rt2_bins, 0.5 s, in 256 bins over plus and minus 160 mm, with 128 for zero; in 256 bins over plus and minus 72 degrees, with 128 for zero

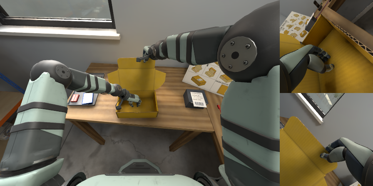R 632 -30 282, 28 17 -95, 94 16 30, 0, tips 14 34 104, 18 45 106, 3 42 105, -10 40 102. L 499 32 15, 2 -1 -100, -17 98 -2, 20, tips 12 -23 104, 18 -55 105, 3 -56 105, -10 -57 102. Base. Head 0 52. Camera 125 -1 624, 62 0 -78, 0 -100 0

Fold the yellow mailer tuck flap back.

0 141 129 102 134 94 127 255 128 128 128 128 128 128 128 128 128 128 128 128 128 128 128 128 128 128 178 128 127 128 128 128 128 128 128 128 128 128 128 128 128 128 128 128
